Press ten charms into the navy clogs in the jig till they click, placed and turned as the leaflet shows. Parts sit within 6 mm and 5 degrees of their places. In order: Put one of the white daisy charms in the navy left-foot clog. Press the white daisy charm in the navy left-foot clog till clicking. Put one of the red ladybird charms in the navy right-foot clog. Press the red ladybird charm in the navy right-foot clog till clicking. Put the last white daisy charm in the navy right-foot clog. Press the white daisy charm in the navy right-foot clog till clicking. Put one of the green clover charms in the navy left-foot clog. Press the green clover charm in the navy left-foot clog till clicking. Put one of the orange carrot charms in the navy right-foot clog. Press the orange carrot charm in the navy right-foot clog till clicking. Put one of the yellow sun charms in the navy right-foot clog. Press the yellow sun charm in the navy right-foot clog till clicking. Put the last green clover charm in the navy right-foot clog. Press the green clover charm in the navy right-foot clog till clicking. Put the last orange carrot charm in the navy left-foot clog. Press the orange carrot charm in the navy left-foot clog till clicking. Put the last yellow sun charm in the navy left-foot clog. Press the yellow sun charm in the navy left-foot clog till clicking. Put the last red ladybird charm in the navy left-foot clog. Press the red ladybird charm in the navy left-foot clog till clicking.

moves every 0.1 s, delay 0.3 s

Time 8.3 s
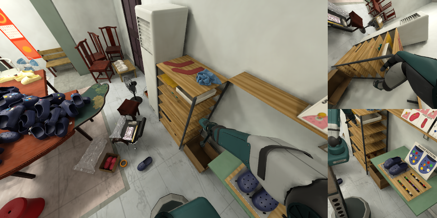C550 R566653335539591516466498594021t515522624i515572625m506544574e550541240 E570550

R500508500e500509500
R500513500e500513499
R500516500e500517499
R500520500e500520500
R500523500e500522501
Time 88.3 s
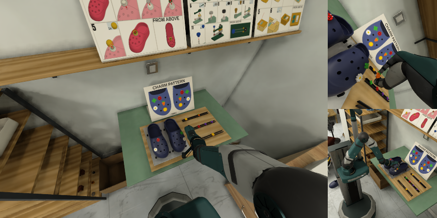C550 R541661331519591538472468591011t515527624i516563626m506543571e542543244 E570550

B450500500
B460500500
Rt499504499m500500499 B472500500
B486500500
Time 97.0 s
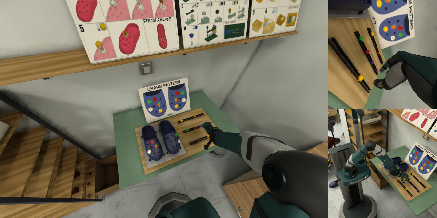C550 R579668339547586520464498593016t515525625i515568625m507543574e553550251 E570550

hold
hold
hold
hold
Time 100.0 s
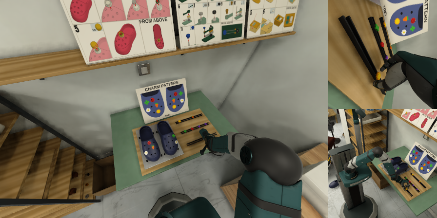C550 R579690340547586519465499593021t515522625i515571625m507543574e559564265 E570550

Rt500500499i500495500
Ri500497500
Rt500506499i500497499m500500499
Ri500498499m500500498
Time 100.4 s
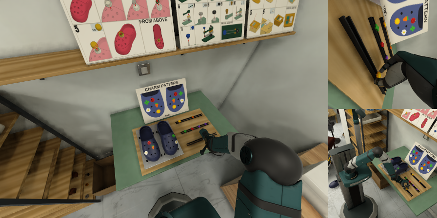C550 R579690340547586519465499594011t515528625i515565626m507543574e559564265 E570550

R500498500
R500495500m500500498
R500491500
R500486500
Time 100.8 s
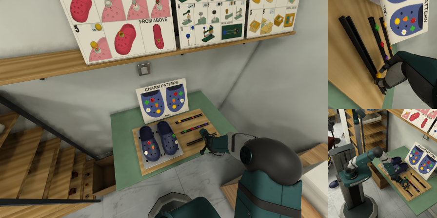C550 R579690340547586519465499594011t515528625i515565626m507543572e559564265 E570550

R496481498502501501500
R490478494504502503500
R481476488507502505500
R472475483510503507500
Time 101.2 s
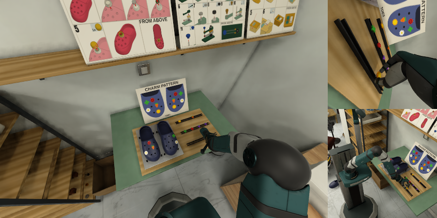C550 R579685340547586520465498594010t515529625i515566626m507544571e558562263 E570550

R466476480513503508500
R463478478513502509500
R462480478513501510500
R462482479512500511500
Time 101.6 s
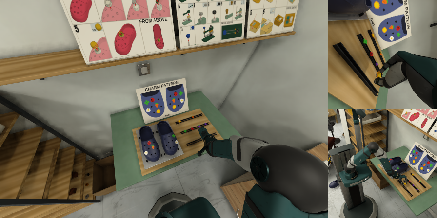C550 R569674334541587529469484594010t515529625i515566626m507544571e554553256 E570550

R466487481510499510500
R473492485507498507500
R483496491504498504500
R492498496
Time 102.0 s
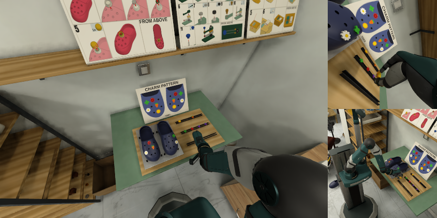C550 R553666326528585544474463589010t515529625i515566626m507544571e548547250 E570550

hold
R499500500
hold
hold
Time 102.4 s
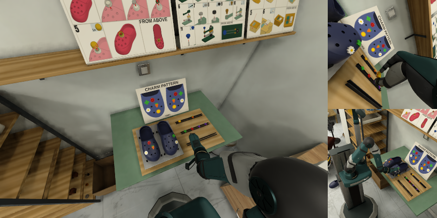C550 R547664322524584549474457587010t515529625i515566626m507544571e545546248 E570550

hold
B493500500
B482500500
B469500500
B457500500
B447500500
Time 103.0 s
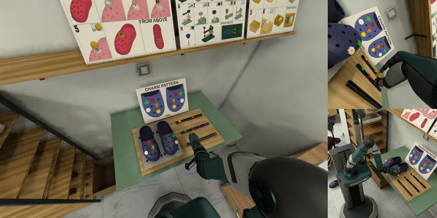C550 R547664322523584549474457587010t515529625i515566626m507544571e544546248 E570550

B441500500
B437500499
B436500499
B438500500
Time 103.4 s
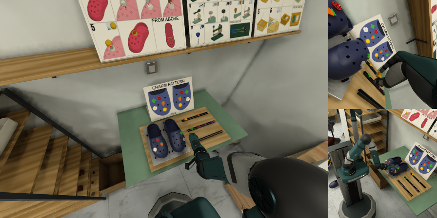C550 R547664322523584549474457587010t515529625i515566626m507544571e545546248 E570550

B443500500
B450500500
Rt500503499m500500499 B460500500
B472500500
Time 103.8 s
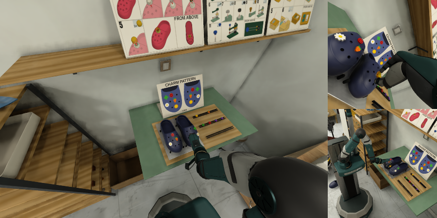C550 R547664323523584549474457586010t515529625i515566626m507544571e545546248 E570550

B486500500
hold
hold
hold
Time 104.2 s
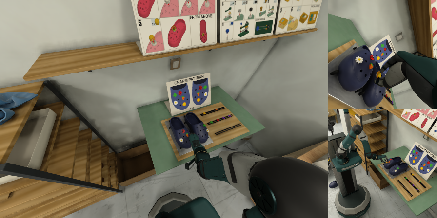C550 R548664323524584549474457586011t515529625i515566626m507544570e546546249 E570550

hold
R498509501
R498518502500499500500
R497517503
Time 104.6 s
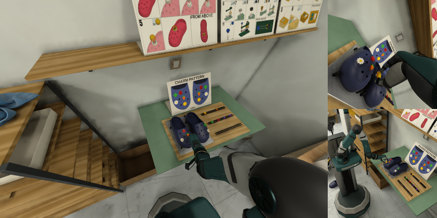C550 R547664322523584549474457587011t515529625i515566626m507544570e545546248 E570550

R497511502
R499505501
R499503501
hold
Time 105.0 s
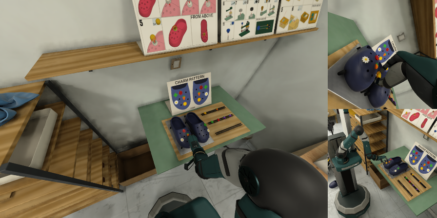C550 R546670323523584549473457586011t515529625i515566626m507544570e545550253 E570550

hold
hold
hold
hold
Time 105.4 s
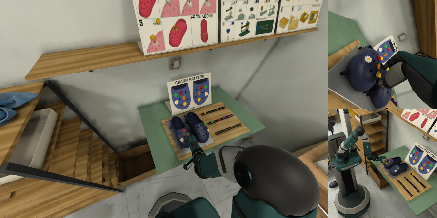C550 R546671324523584549473457586011t515529625i515566626m507544570e545552255 E570550

R501501500
R502502500
R501502500
R500502500
R499502501
R499503501
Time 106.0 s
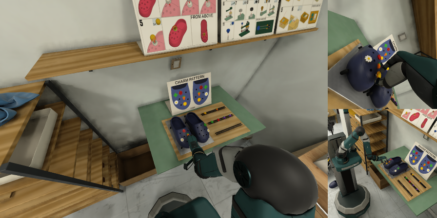C550 R546672324523584549473457586011t515529625i515566626m507544570e545552256 E570550

R499504501500500501500
R499504501
R499503501
hold
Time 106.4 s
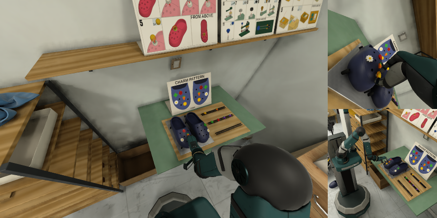C550 R546673324523584549473457586011t515529625i515566626m507544570e545553256 E570550

hold
hold
Rt500502499
Rt500501500i500499500
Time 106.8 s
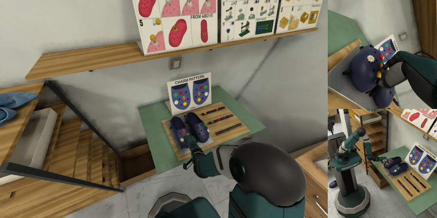C550 R545674325522584549474457586011t515529625i515566626m507544570e545554258 E570550

Rt500499500i500501500
Rt500497500i500503500
Rt500496500i500504500
hold
Ri500503500
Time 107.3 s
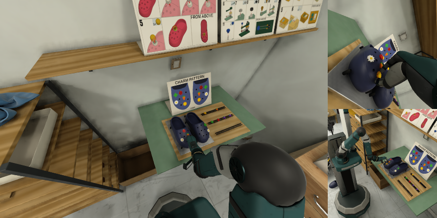C550 R545674325522584549474457586012t514529625i515566626m507544570e545554258 E570550

hold
Ri500503500
R501498500
R501496499
R502493497i499500500m500500501
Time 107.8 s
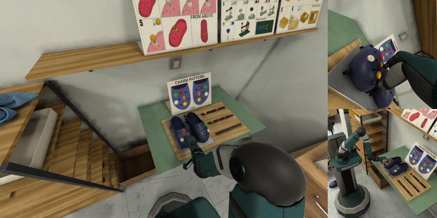C550 R546674325522584549474457586017t514525625i515570626m507544570e545554258 E570550

R502492496i500498500m500500502
R502495497500500500500
Rt501500500m499500502
Ri500499500m499500502
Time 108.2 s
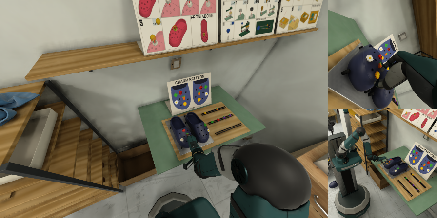C550 R546673324523584549474457586018t514525625i515572626m507543570e545553256 E570550

Ri500499500
hold
Rm500500501
R500500499
